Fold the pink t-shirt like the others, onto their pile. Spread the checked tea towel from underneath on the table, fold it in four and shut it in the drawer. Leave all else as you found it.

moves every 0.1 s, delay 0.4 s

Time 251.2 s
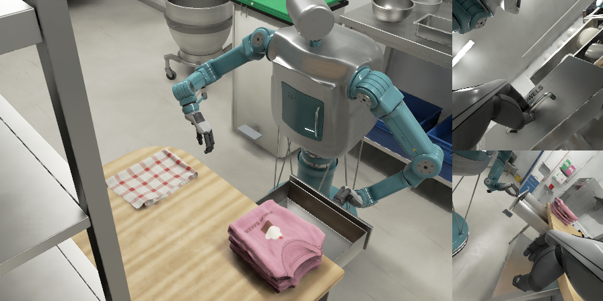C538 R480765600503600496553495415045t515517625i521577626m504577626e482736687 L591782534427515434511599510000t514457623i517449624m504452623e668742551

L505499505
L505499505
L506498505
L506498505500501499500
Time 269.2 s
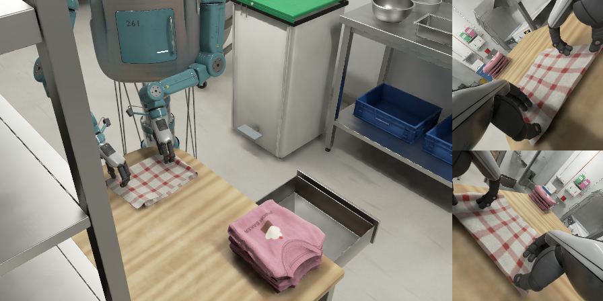C538 R412752538502600498578497437038t515520624i521573625m504573625e350692609 L446753570501600498451502587037t515479624i521427625m504427625e485702645

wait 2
L500501500
R500502500t501500500 L500502500
R500503500 L500503500
R501503500 L500504500
Rt501500501 L500504499
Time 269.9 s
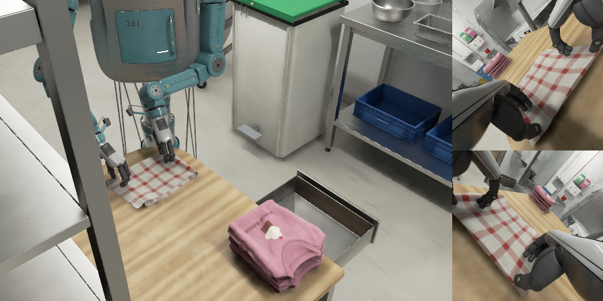C538 R412752538502600499578497437038t515520624i521573625m504573625e349692609 L446753570501600498451502587037t515479624i521427625m504427625e485702645

R500503500 L500504499
R500502500 L500504500
R500502499t499500500
R500503499t499504499i500499500 Lt501497500i500501500
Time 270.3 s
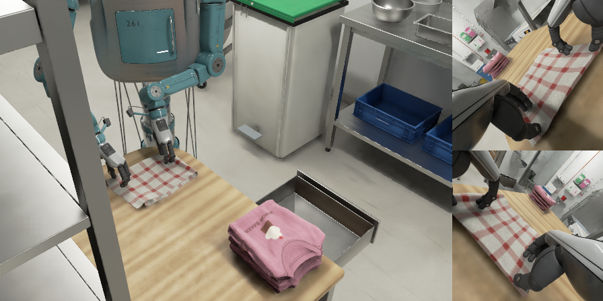C538 R412753539502600499578498437038t516521624i521573625m504573625e350692609 L446754570501600498451502587037t515479624i521427625m504427625e485702645

R500503499t499508498i500496499m500498499 Lt501492499i500505499m500502499
R500504500t500510498i500495499m500497499 Lt502487498i500508499m500504499
R500504500 Lt502486497i500508498m500505499
R500504500m500499500 Lt501490498
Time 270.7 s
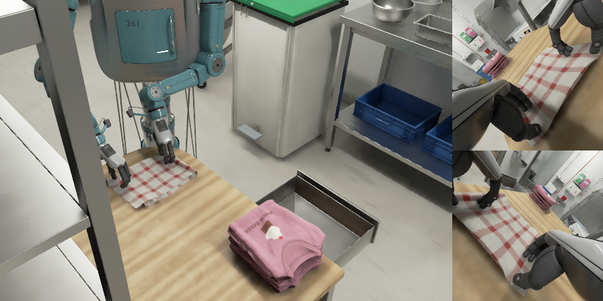C538 R412754539502600498578497437038t516520625i521573625m504573625e350692609 L446754569501600498451503587038t514480624i521427625m504427625e485702645

Lt500496500i500503500
R499504501500500501500t500500501i500499500 Lt500501501i500499501m500501501
Rt500499501m500500501 L501503500t500503501
Rt500498501 L501504500t500504501m500501501
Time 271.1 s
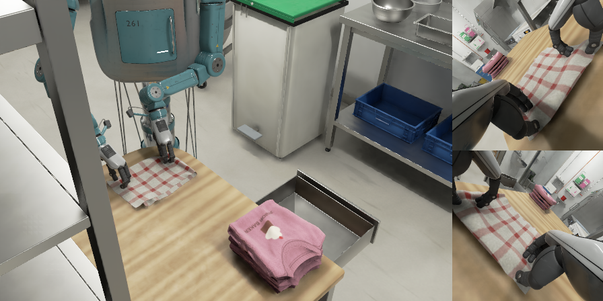C538 R412754538502600498578497437028t516528623i521570625m504571624e350692609 L446754569501600498451502587024t515471623i521433624m504430624e485702645

R499505501
Rt499500500i500498500m500499500 L500504501i500498501
R499505501 Lt499505502i500497501m500499501
Rt500504499i500496500m500498500 Lt500503501i500498500
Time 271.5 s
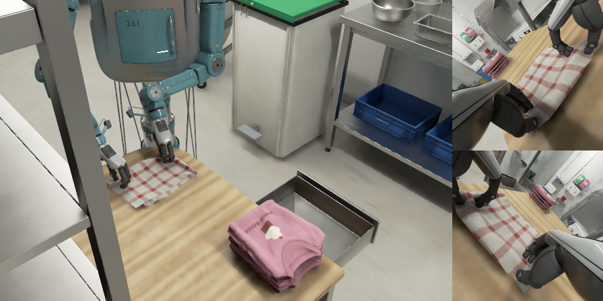C538 R412754538502600498578497437026t516529624i521570625m504570624e350692609 L446754569501600497451503587019t516468623i521435624m504432624e485702645

Rt501509498i500493499m500496500 Lt500498500i500501500m500501500
Rt501512497i500491498m500496499 Lt500497500i500503500m500502500
Rm500496499 Lt500498500i500502500
R499504501t501510497i500491498m500496499 L501504501t501494499i500504499m500503500
Ri500493499 L501504501t501490497i500506498m500504499
R499504500t501513495i499489497m500495499 Lt502484495i500510497m500506498
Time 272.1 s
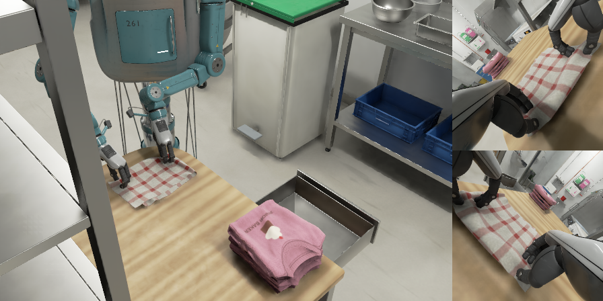C538 R412754538502600498578497437020t516532623i521567625m504567625e351692609 L446754569501600497451503587021t515469623i521434625m504432625e485702645

R499505500 Lt501485495i500509497m500506498
Rt501515494i499489496m500495498 Lt501484494i499511497m500506498
Ri500489497m500496499 Lt501486495i499510497m500505499
Rt501514495 L501504501
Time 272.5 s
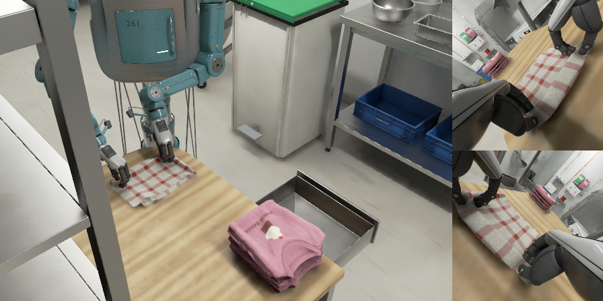C538 R412754538502600498578497437009t517539621i521561624m504563624e351692609 L446754569501600497451503587012t516464622i521439624m504435624e485702645

Rt500513495i500490497 Lt501489496
R499504501t501516494i499488496m500495499 Lt501486494i500512496m500506499
Rt501517493i499487496 Lt501485493m500507498
Ri499486495m501494498 Li499513495
Rt501518492 Lt501483493i499513495
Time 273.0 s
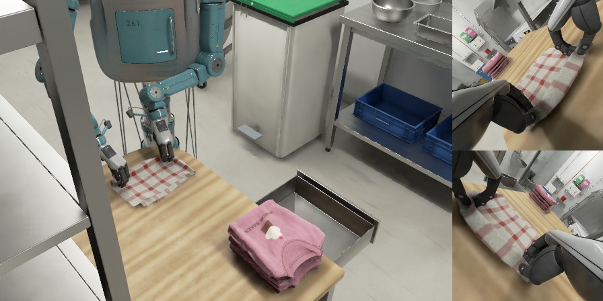C538 R412754538502600498578497437004t517541621i521560624m504560623e351692609 L446754569501600497451503587001t516457621i521442623m504440624e485702645

hold
Ri500486495m500494498 Li499514495m501507498
L501505501501500499500
Rt501519492
Ri499485495 Lt502482492i500515494m500507497
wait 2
Rt501520492i499484494m500493498 Lm500507497
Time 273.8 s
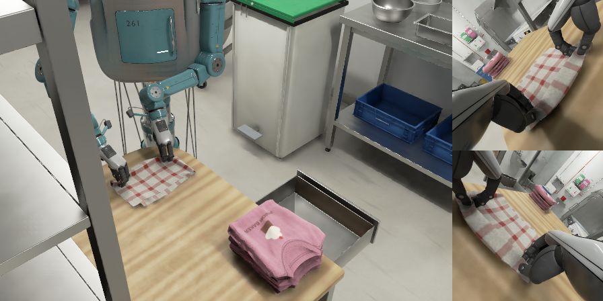C538 R412754538502600498578497437003t517541622i522559624m504559624e351692609 L446754569501600497451503587001t516458622i520442624m504441624e485702645

R499504501 L501504501
R499502501t501521491 L501501501
R499498500m501493497 L502497500
R500494500t501521490i498483493 L502494499
R501491499 L502491499t501481492m501507497
R502489498 L502489499i498515494
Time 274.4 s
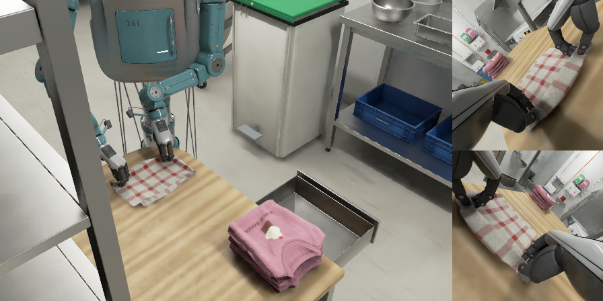C538 R412754538502600498578497437003t517541622i522559625m504558624e351692609 L446754569501600497451503587001t517458622i522442624m504441624e485702645

R502488498 L502488499
R501487498 L501488498i498516494m500507497
R501487498 L501488498t501481491
R501488498501499500500 L501488498
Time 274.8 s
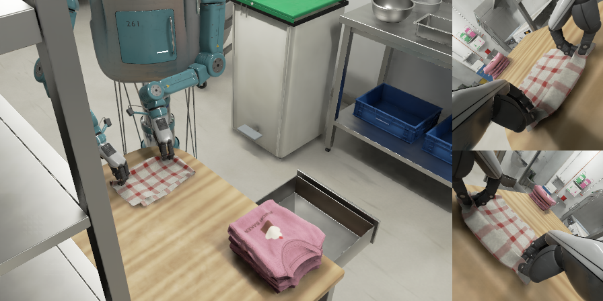C538 R412752538502600498578498437003t518541623i523559625m505558625e350692609 L447752569501600498451503587000t517458622i522443624m504442624e485702645

R501488498 L502488499t501480491i498516493m500507497
R501489498 L502489499
R501491499 L502491498
R501492499 L501492499i500517493m500507497
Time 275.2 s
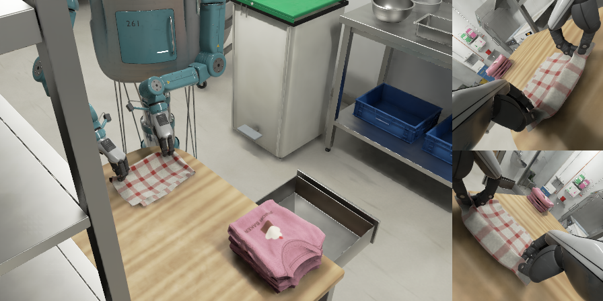C538 R413747537502600498578498437003t518541623i523559625m505558625e349691608 L447746568502600498451503587000t517458622i522443625m505443624e485702644

R501493498 L501494499
hold
R500499500 L500499500
Lt502479490m501508497
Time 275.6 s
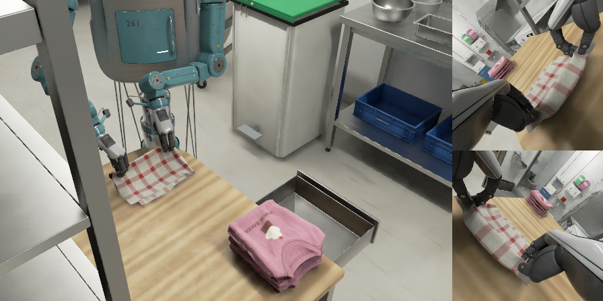C538 R414742537502600499578498438003t518541623i523559625m505558625e349690607 L448742568501600498451503587000t516458622i520443625m504443624e486702644

hold
hold
hold
R502495497 L502495499
R505490495500501500500 L503490497501501500500
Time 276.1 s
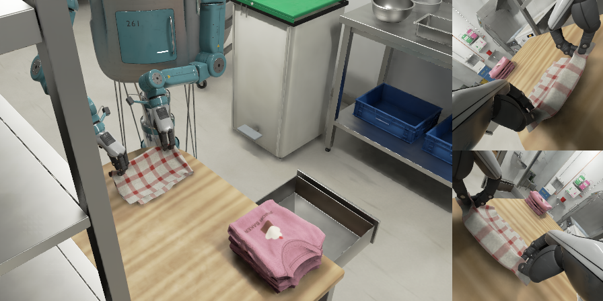C538 R414740536502600499578498438003t518541623i523559625m505558625e349689606 L448740567502600498451503587000t517458622i522443625m504443625e486702643

R506486494 L504487496
R505485494 L504485495500501500500e505498493
R505484495499501500500 L505484495
R505483495 L505483495500501499500
R504482496500501500500 L505483495500501499500
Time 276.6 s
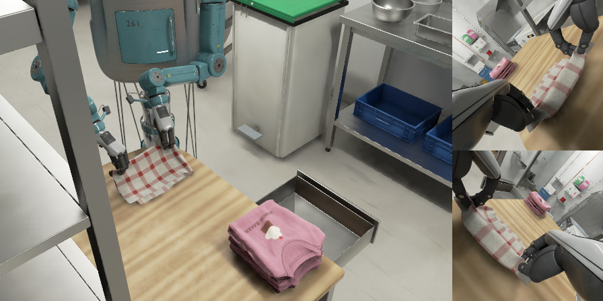C538 R415738535502600499578498437003t518541623i523559625m505558625e349689605 L449738567502600498452502587000t517458623i522443625m505444625e486702643

R504481497500501500500 L505482495
R503482498499501500500 L506481494500501500500
R502482500499502500500 L507481494500502500500
R501480502499505499500 L508481495499505499500
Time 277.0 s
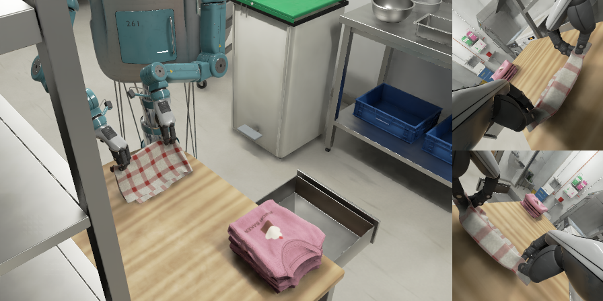C538 R417731533502600498577498436003t518541623i523559625m505558625e351687603 L451731565502600498453503588000t517458623i522443625m505444625e487701640

R501479504499507499500 L509480495499507499500
R501479509499509499500 L511479496499509499500
R501480513499511499500 L513480497499511499500e520496494
R501484516499512499500 L512483499498512499500e522496497
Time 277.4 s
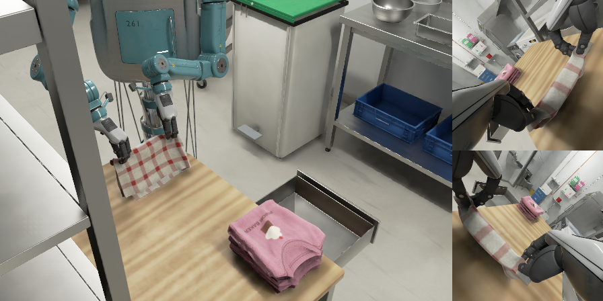C538 R418723532502600497576497435003t518541623i523559625m505558625e351686601 L453723562502600498454503589000t517458623i522443625m505444625e488700637

R501488517499512499500 L510488501498511499500
R501493517499511500500 L507493502499511500500
R500497517499510500500 L505496503499511500500
R500499517499510500500 L504498503499511500500
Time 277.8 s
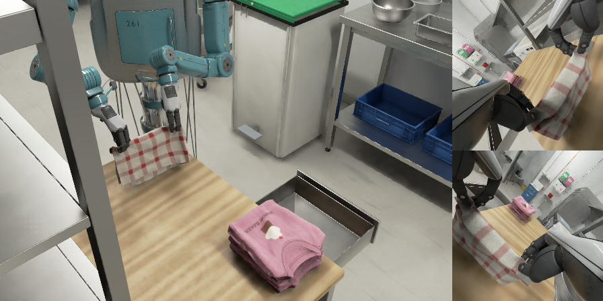C538 R419714536503600495566494425003t517541623i523559625m505558625e350687602 L458715561503600496467505594000t517458623i522443625m505444625e494698634

R500499517499510500500t502522490m500492496 L504499503499510500500
R499498517499510500500 L504499503499509500500
R498499517499509500500 L503499503499509500500
R498500517500509500500 L502499502499509500500
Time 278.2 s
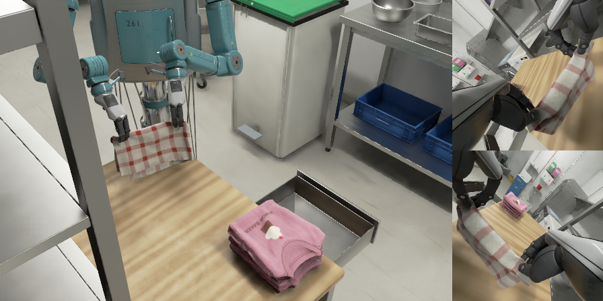C538 R419711543503600493553492416003t517541623i523559625m505559625e350690607 L461711561503600493483507598000t517458623i522443625m505444625e502697635

R499500516500508500500 L502499502500508500500
R499500515499507500500 L502500502500507500500i498517493
R498500513499506500500 L502500501499506500500
R499500508 L501500500499504500500
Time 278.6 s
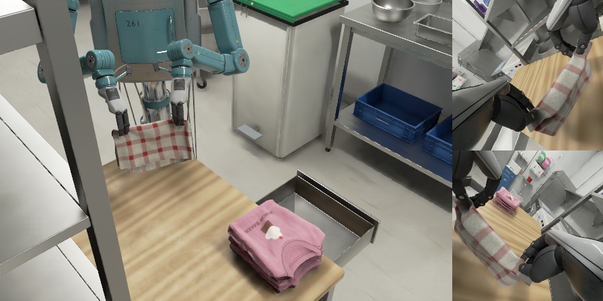C538 R419710550502600491540490409003t516541623i523558625m505559625e351694613 L463710562502600491497509600000t517458623i522443625m505444625e508697637

L501500500
Lt501478490
hold
hold
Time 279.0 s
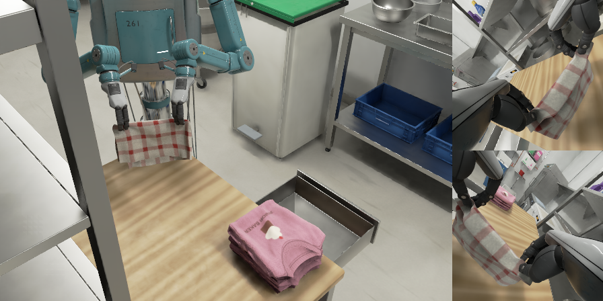C538 R418710556502599489530489405003t516541623i523558625m505559625e353697617 L463710563501599490508510599000t517458623i521443625m505444625e512696638

Li499518493
B500502499
B500506496
Lm500508496 B500512493
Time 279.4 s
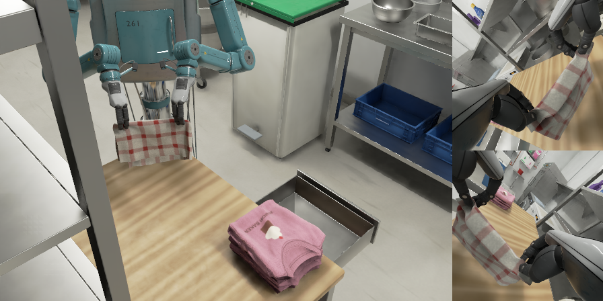C538 R418710557501599489529490405003t516541623i523558625m505559625e353697618 L464710563501599490509510599000t517458623i521443625m505444625e512696639

Li501518492 B500517491
B501521488
B501526485
B501531483
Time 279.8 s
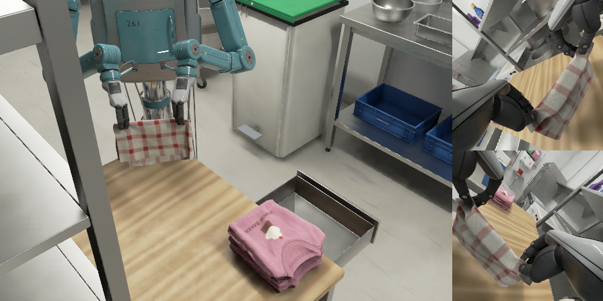C538 R418710557501599489529490405003t516541623i523558625m505559625e354697618 L464710563501599490510510599000t516458623i519443625m505444625e513696638

B501535481
B501539478
Rt503522490 B501543475
B502546473
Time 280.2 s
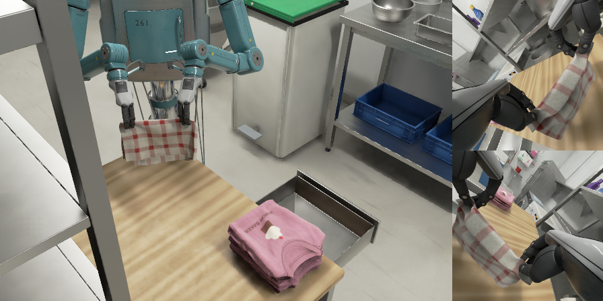C538 R423710558501599489525489404003t516541623i523558625m505559625e361697622 L469710563501599490513510599000t518459623i524444625m505444625e522696636

B502550472
B502554470
B503557467
B503560466
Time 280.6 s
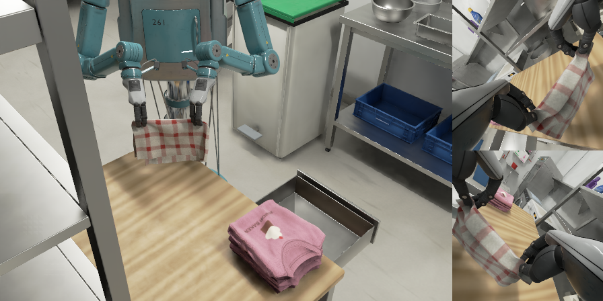C538 R433710561500599489519489402003t515541623i523558625m505559625e376697628 L480710562500599490520510597000t518459623i524444625m505444625e537696631

B503562465
B503564463
B503567462
B503569461
